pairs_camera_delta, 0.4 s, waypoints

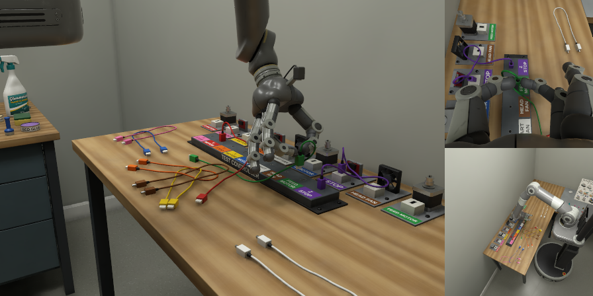R 158 11 891, 30 89 -35, -88 11 -46, 8, tips 0 -18 159, 30 95 176, 0 13 161, -30 94 176. Base. Camera 378, -1 -95 -31

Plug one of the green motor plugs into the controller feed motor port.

position x=+12 y=+5 z=+5 rotation rx=-2.2 ry=+0.0 rz=-2.4 grip=-8 thumb thumb_x=+0 thumb_y=+9 thumb_z=-5 index index_x=+0 index_y=-2 index_z=+0 middle middle_x=+0 middle_y=-14 middle_z=-8 ring ring_x=+0 ring_y=+0 ring_z=+0 | base forward=+0 left=+0 turn_left=+0.0
